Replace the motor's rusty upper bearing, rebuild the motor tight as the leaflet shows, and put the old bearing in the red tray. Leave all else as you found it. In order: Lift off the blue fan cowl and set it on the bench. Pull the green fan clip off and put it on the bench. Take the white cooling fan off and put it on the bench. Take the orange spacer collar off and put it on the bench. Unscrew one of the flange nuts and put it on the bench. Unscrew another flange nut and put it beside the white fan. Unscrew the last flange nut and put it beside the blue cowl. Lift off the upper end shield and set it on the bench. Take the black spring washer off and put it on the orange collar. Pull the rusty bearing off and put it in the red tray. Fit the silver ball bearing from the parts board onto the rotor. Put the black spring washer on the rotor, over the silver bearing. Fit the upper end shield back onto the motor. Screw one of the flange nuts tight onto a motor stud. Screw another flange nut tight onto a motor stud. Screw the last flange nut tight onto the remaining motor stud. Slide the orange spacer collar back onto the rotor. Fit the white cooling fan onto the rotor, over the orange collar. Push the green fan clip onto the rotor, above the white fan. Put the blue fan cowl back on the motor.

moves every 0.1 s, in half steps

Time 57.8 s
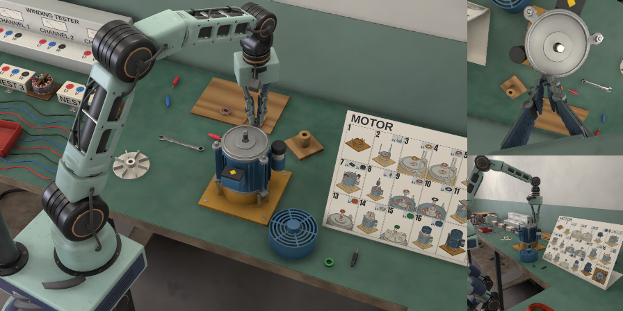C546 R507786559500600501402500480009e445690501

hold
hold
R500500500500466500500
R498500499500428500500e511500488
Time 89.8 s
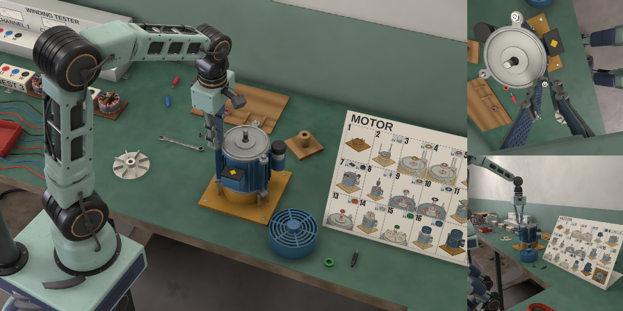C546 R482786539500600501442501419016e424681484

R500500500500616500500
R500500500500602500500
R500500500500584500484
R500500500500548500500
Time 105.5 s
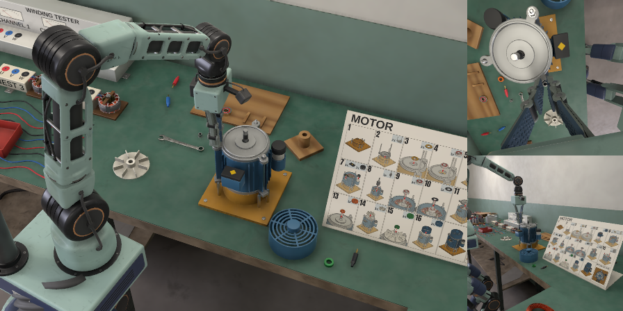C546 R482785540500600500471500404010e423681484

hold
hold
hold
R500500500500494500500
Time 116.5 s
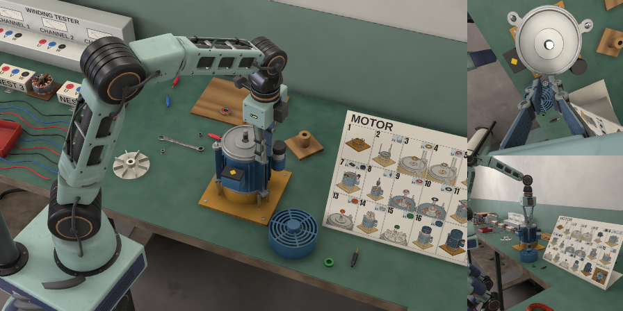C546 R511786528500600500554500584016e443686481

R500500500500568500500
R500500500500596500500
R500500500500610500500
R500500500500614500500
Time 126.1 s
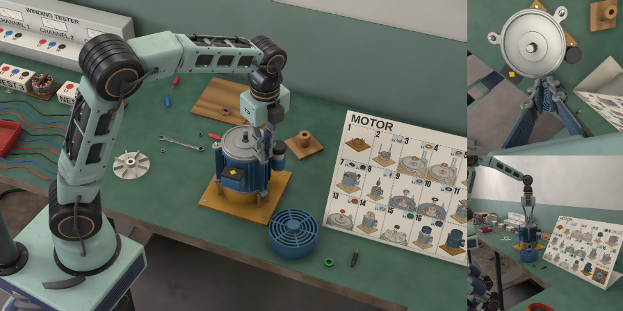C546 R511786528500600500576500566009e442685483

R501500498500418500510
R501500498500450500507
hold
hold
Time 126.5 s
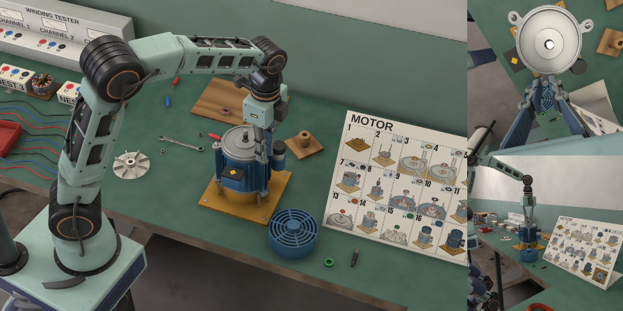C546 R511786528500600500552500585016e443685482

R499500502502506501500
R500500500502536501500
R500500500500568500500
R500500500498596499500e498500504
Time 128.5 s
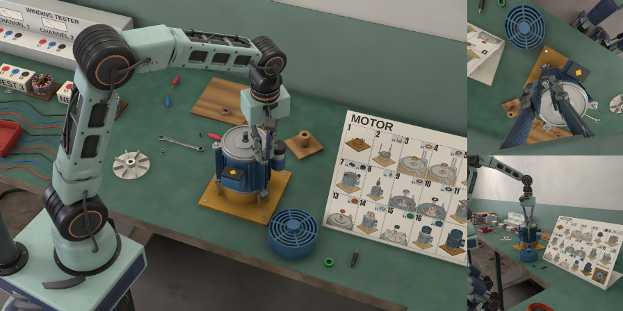C546 R511786528500600501404500473016e438685489

R501498498500584500484
R499500502500548500500
R500500500500516500500
hold
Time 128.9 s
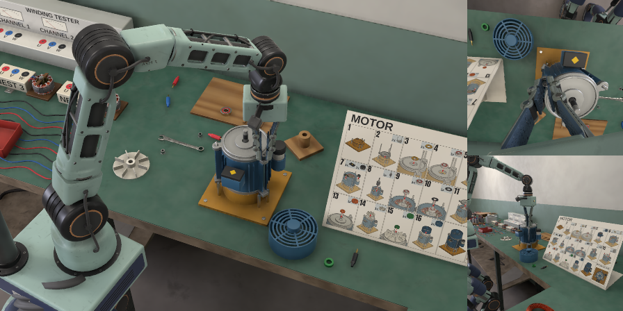C546 R511786528500600501400500503009e438685490

hold
hold
hold
hold
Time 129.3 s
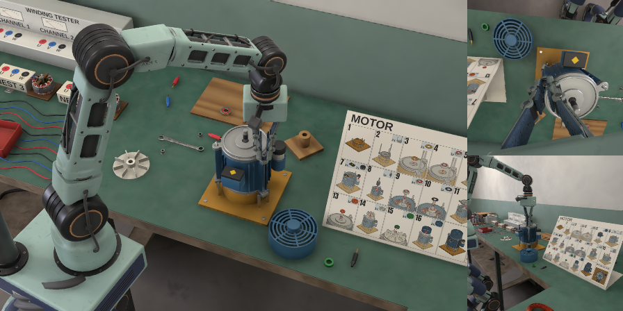C546 R511786528500600501400500503009e438685490

R500500500500466500500
R500500500500428500500
R500500500500404500500
R500500500500390500500
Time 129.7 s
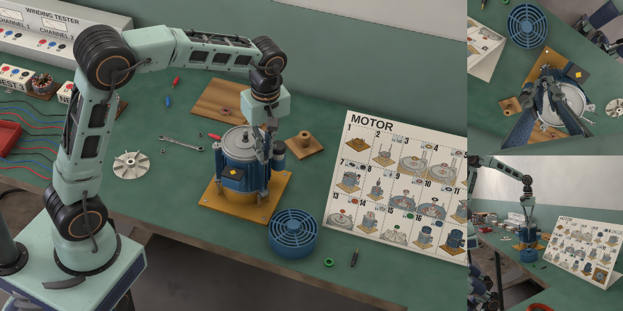C546 R511786528500600501414500448009e438685489

R500500500500384500500
R500500500500384500500
R500500500500384500500
R500500500500384500500
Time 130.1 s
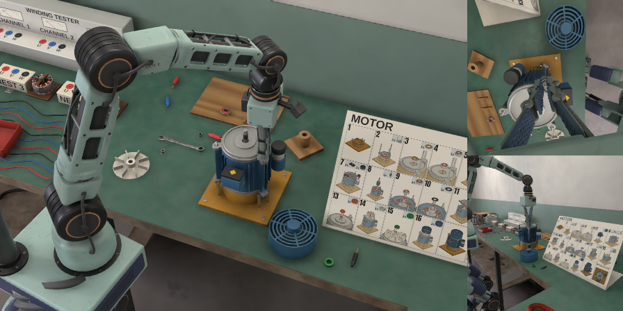C546 R511786528500600500486500401009e439685488

R500500500500384500500
R500500500500384500500
R500500500502382501500
R501500498502382501500
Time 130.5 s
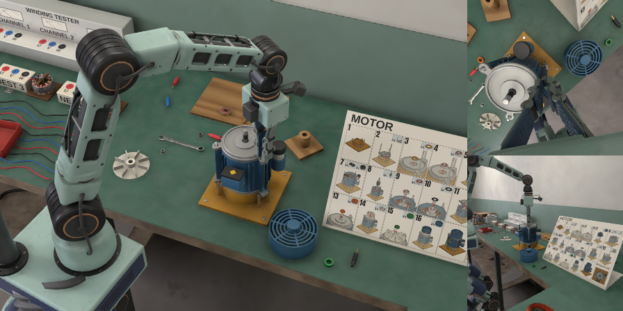C546 R511786528500600500568501427009e440685486

R501500498500382500500
R501500498500382500500e508500486
R501500498500384500500
R501500498500384500500
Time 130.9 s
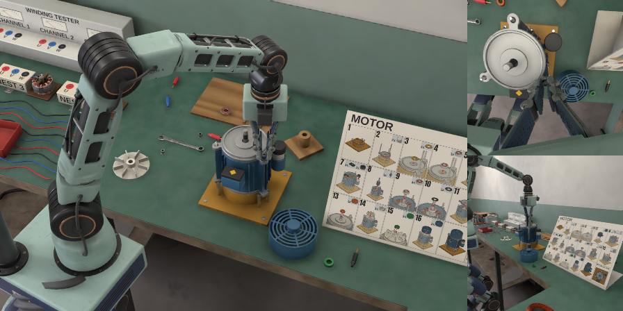C546 R511786528500600500600500508009e442685484

R501500498500384500500
R501500498500388500500
R501500498500396500500
R501500498500414500510
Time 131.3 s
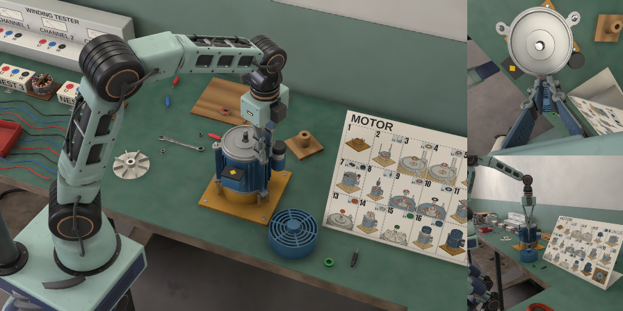C546 R511786528500600500563500578009e443685482

R501500498502452501507
hold
hold
R500500500500506500500
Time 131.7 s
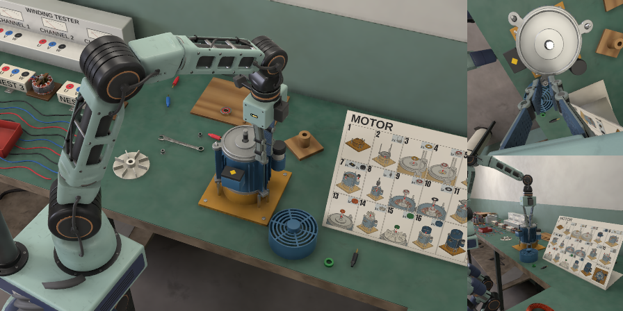C546 R511786528500600501553500585016e443685481

R500500500500536500500
R500500500500568500500
R500500500498594499500
R500500500498610499500
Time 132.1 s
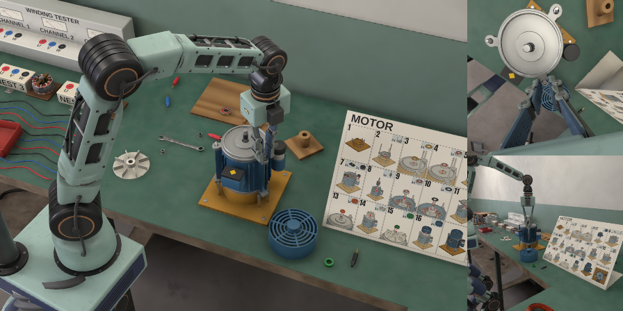C546 R511786528500600500590500543016e442685483

R499500502500614500500
R499500502500616500500
R500500500500618500500
R500500500500618500500
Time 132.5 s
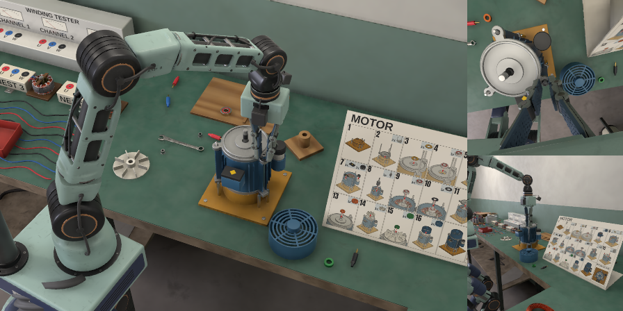C546 R511786528500600500591500458016e441685485

R500500500500618500500e499500502
R502500501500616500500
R501500498500618500500
R500500500500616500500
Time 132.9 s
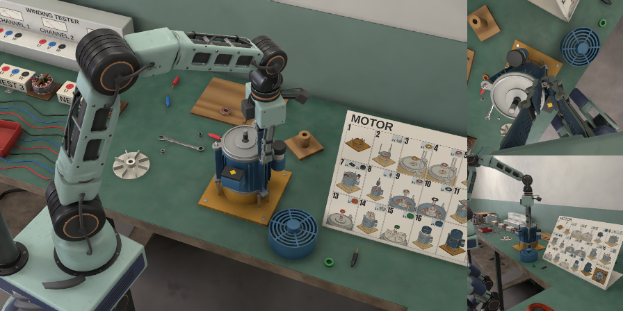C546 R511786528500600500524500403016e440685486

R499500502500616500500
R500500500500616500500
R500500500500616500500
R500500500500618500500
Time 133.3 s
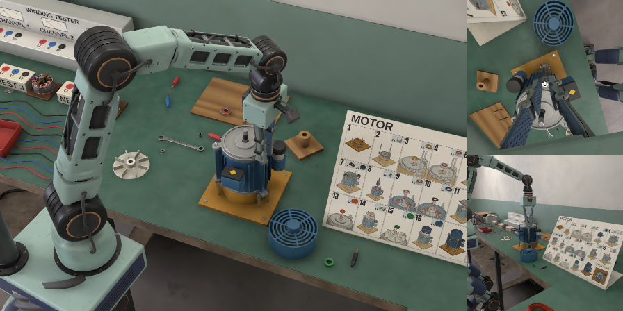C546 R511786528500600501440500420016e439685488

R500500500500618500500
R500500500500616500500
R500500500500602500500
R500500500500584500484
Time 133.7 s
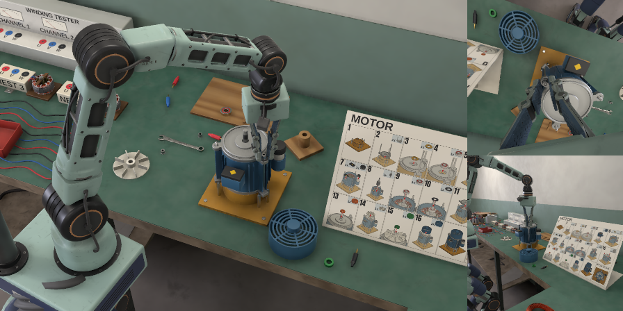C546 R511786528500600501401500489016e438685490

R500500500500548500500
hold
hold
hold
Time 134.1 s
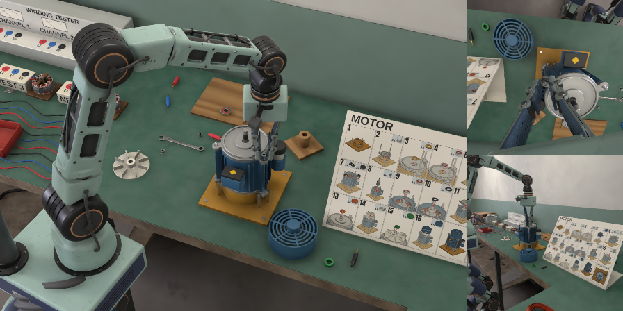C546 R511786528500600501400500502016e438685491

hold
hold
hold
hold
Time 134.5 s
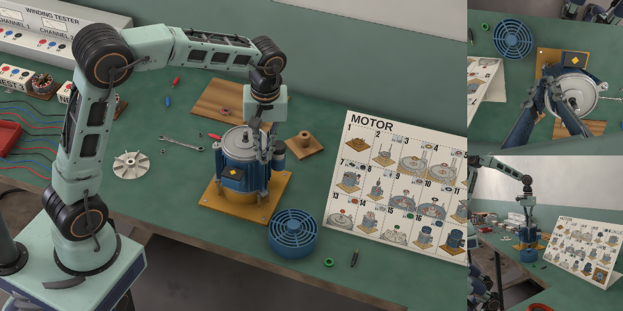C546 R511786528500600501400500502009e438685490

hold
R500500500500496500500
R500500500500466500500
R500500500500432500500
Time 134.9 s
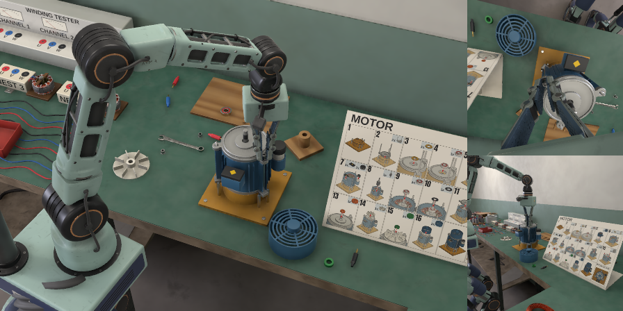C546 R511786528500600501401500485009e438685490

R500500500500406500500
R500500500500390500500
R500500500500384500500
R500500500500382500500
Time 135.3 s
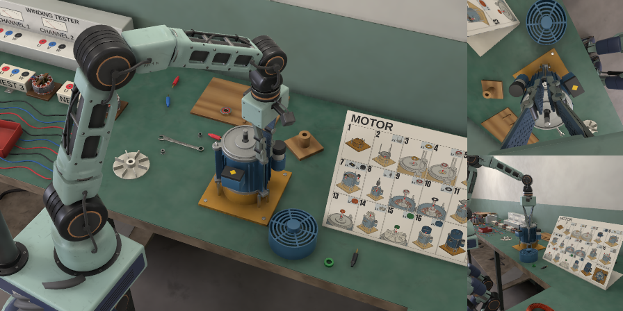C546 R511786528500600501445500417009e439685489

R500500500500384500500e508500486
R500500500500382500500
R500500500500384500500
R500500500500384500500
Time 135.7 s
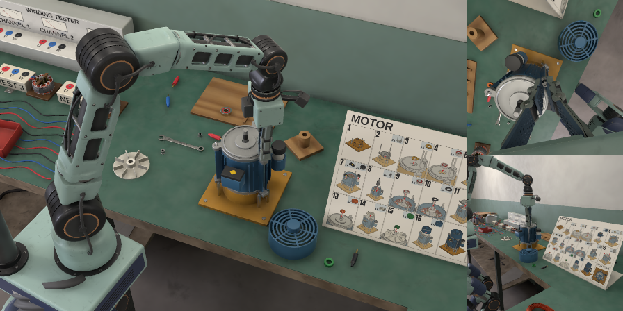C546 R511786528500600500531500405009e440685487

R500500500500384500500
R500500500500384500500
R501500498500384500500
R501500498502384501500
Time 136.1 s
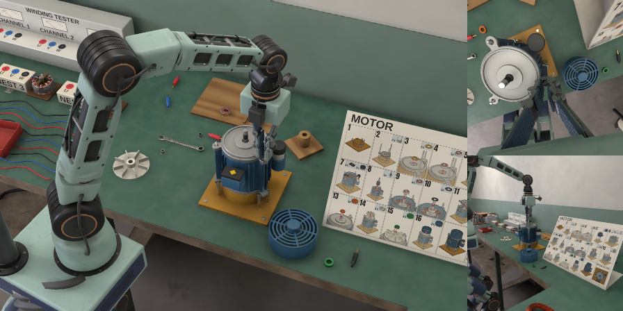C546 R511786528500600500593500463009e441685485

R501500498502382501500
R501500498500382500500
R501500498501384498500
R501500498501388498500
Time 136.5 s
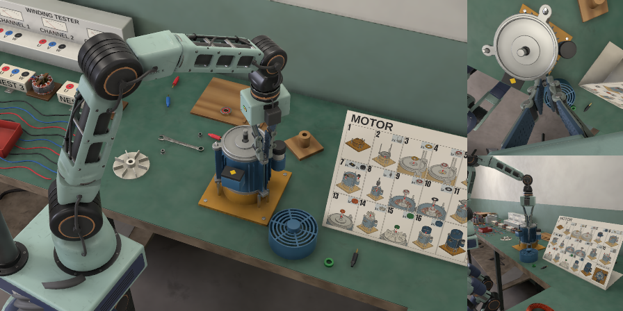C546 R511786528500600501587500549009e442685483

R501500498500400500500
R501500498500416500510e509502487
R501500498500450500507
R500500500500484500500
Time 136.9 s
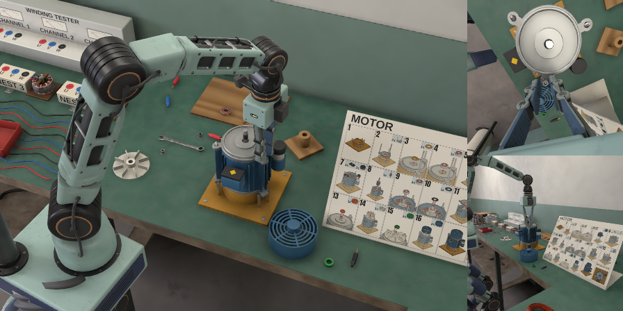C546 R511786528500600500552500585017e443685481

hold
hold
hold
R500500500500534500500
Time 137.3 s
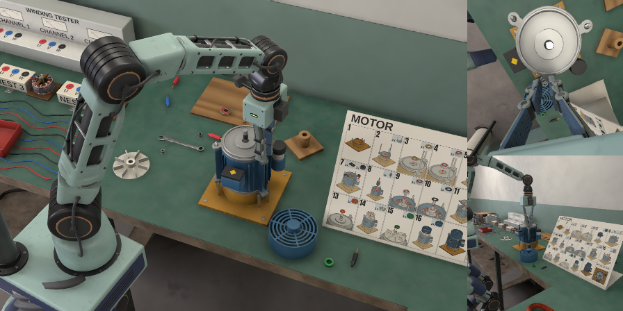C546 R511786528500600500555500584016e443685481

R500500500500572500500
R500500500500598500500
R500500500500612500500
R500500500500616500500
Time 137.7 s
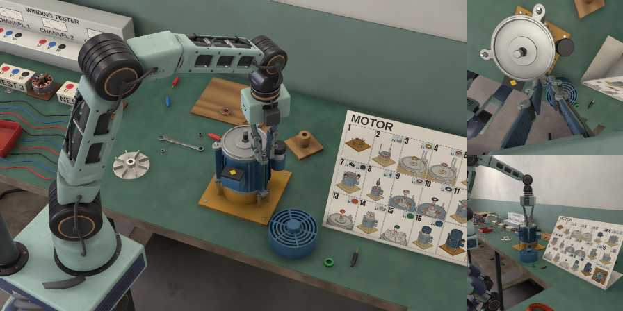C546 R511786528500600501597500522016e442685483

R500500500500616500500
R500500500500616500500
R500500500500616500500
R500500500500618500500
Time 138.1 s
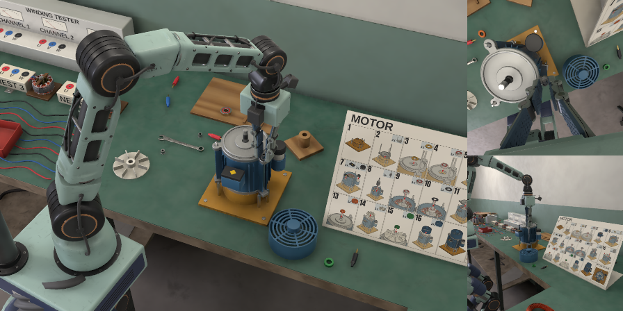C546 R511786528500600501579500439016e441685485

R500500500500618500500
R500500500500618500500
R500500500500616500500
R500500500500618500500
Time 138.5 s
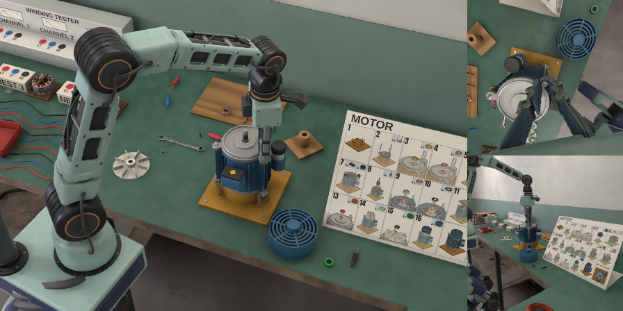C546 R511786528500600501501501400016e439685487

R500500500500616500500
R500498500500616500500
R502498501500616500500
R502500501500616500500
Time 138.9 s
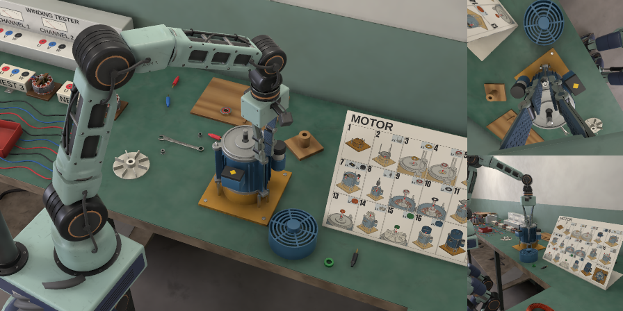C546 R511785528500600501423501436016e438685489

R500502500500614500500e499502502
R497500501500600500500
R498500499500584500484
R499500502500550500500
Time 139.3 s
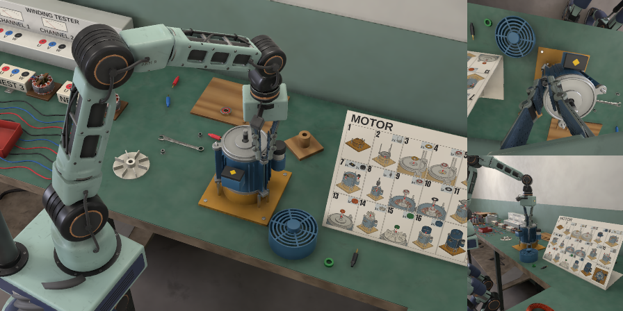C546 R511786528500600500400500500010e438685490

hold
hold
hold
hold
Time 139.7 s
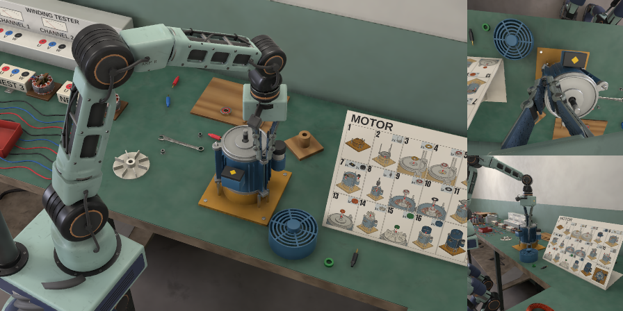C546 R511786528500600500400500503009e438685490

R500500500500494500500
R500500500500466500500
R500500500500432500500
R500500500500404500500
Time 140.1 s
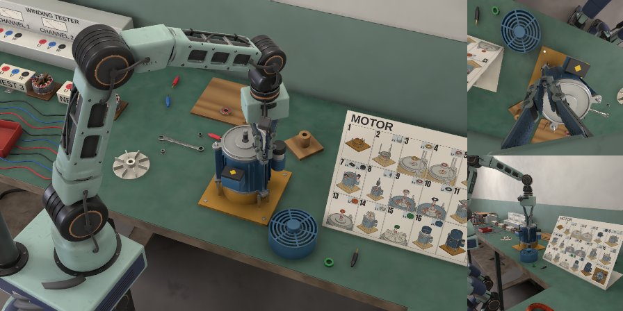C546 R511786528500600500405500468009e438685490

R500500500500390500500
R500500500500384500500
R500500500500382500500
R500500500500384500500
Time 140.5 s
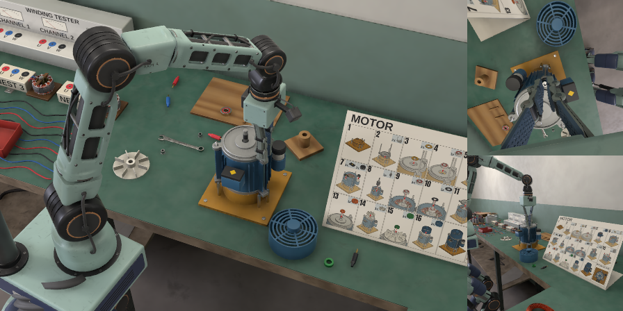C546 R511786528500600501465501406009e439685488

R500500500500384500500
R500500500500382500500
R500500500500382500500
R500500500500382500500
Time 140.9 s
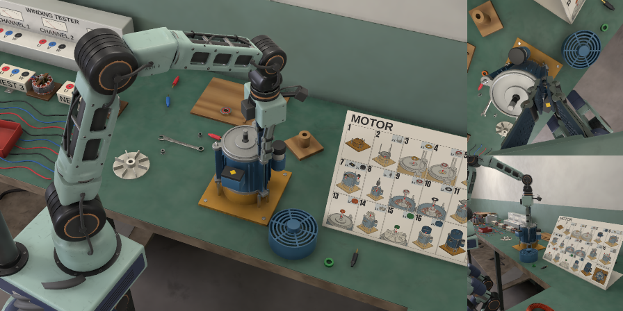C546 R511786528500600501550500413009e440685486

R501500498500384500500
R501500498500382500500e510500485
R501500498500382500500
R501500498500384500500
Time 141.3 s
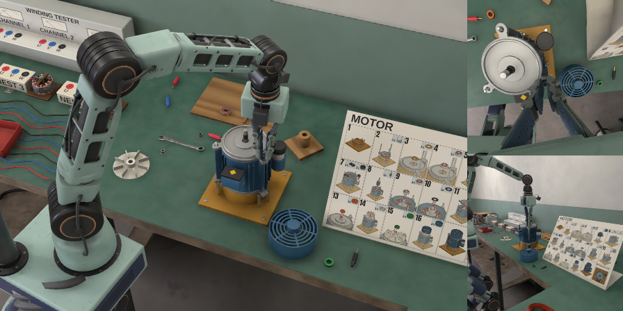C546 R511786528500600501599500485009e441685484

R501500498500386500500
R501500498500382500500
R501500498500384500500
R501500498500396500500
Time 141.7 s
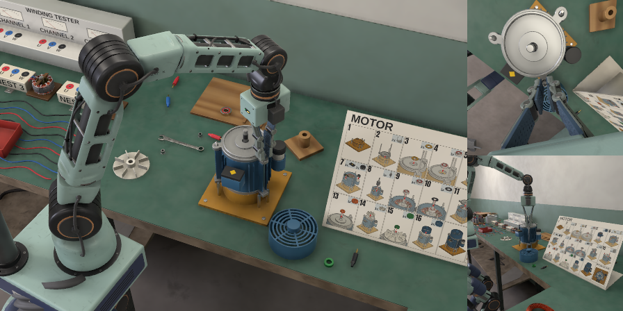C546 R511785528500600500575500566009e442685482

R501500498500418500510
R501500498500452500507
hold
hold
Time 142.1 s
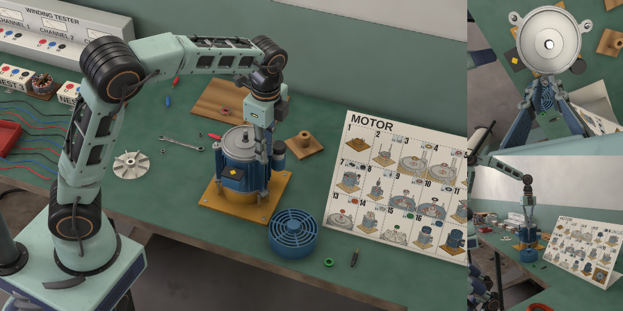C546 R511785528500600500552500585016e443685481

R499500502500506500500
R500500500500536500500
R500500500500568500500
R499500502500594500500
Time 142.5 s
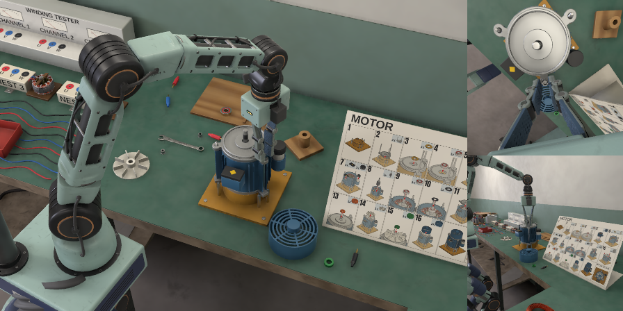C546 R511785528500600500579500561016e442685482

R500500500500610500500
R500500500500616500500
R500500500500618500500
R500500500500616500500
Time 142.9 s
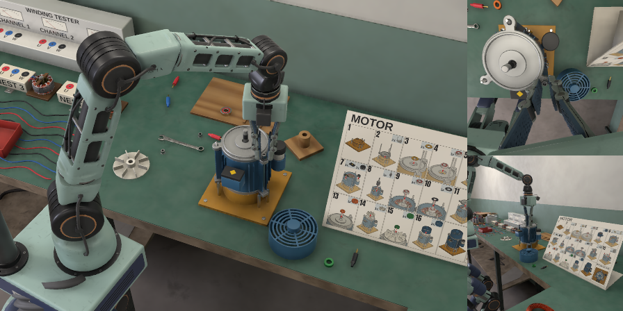C546 R511785528500600501598500479016e441685484

R500500500500618500500
R500500500500618500500
R500500500500618500500
R500500500500616500500
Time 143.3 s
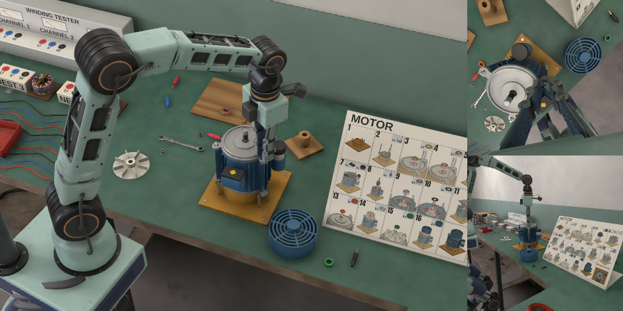C546 R511786528500600501544501410016e440685486

R500500500500616500500e501500503
R500500500500616500500
R500500500500616500500
R499500502500618500500
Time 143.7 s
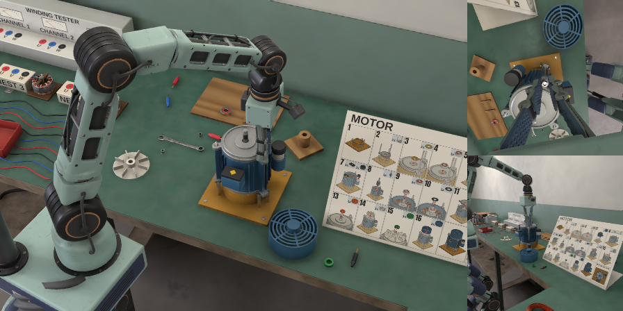C546 R511786528500600501459501409016e439685487

R500498500500618500500
R500500500500618500500
R500500500500616500500
R500500500500602500500
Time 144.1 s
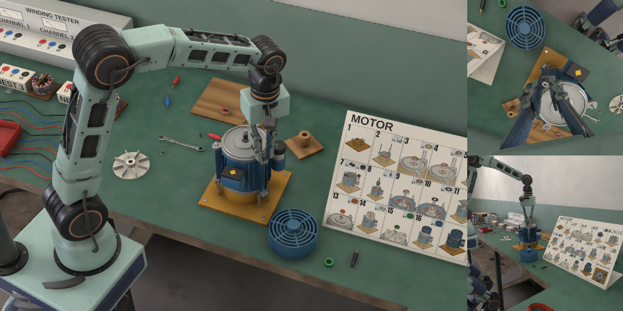C546 R511786528500600500404500472016e438685489

R500500500500584500484
R500500500500548500500
R500500500500516500500
hold
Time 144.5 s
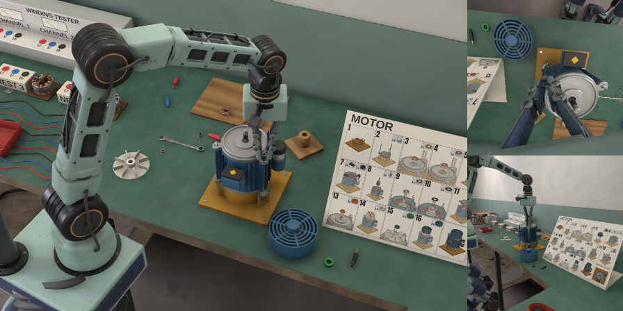C546 R511786528500600501400500503009e438685490

hold
hold
hold
hold
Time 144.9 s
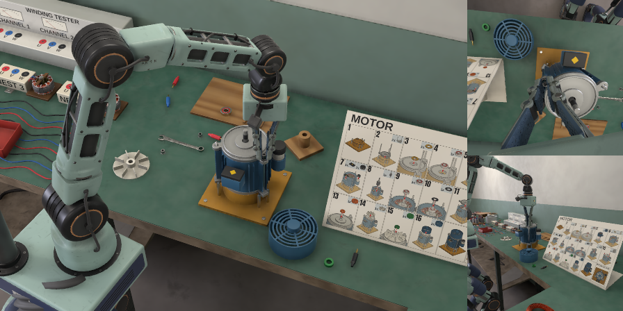C546 R511786528500600500400500503009e438685490

R500500500500466500500
R500500500500428500500
R500500500500402500500
R500500500500390500500
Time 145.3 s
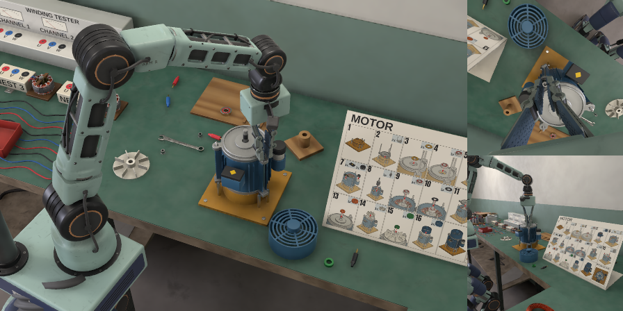C546 R511786528500600500414500448009e438685489

R500500500500386500500
R500500500500382500500
R500500500500382500500
R500500500500382500500
